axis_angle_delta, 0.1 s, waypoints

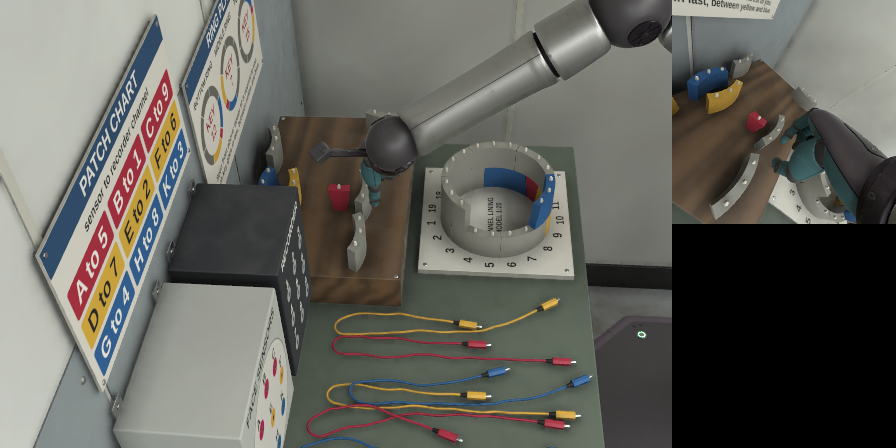R 654 71 86, 7 -3 -100, 16 -99 4, 14, tips 14 27 124, 15 67 125, 6 43 74, -10 41 66, -22 39 59. Base. Camera 522 1101 1064, 13 -69 -71, -99 -12 -7

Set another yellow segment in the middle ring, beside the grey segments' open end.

position: 4.3 1.1 0.2; rotation: 0.05 -0.13 0.99 20.9; gripper: 1.3; thumb: 0.0 0.1 0.0; index: -0.1 -0.1 0.0; middle: 0.0 0.0 0.0; ring: 0.0 0.0 0.0; little: 0.0 0.0 0.0
base: 0.0 0.0 0.0
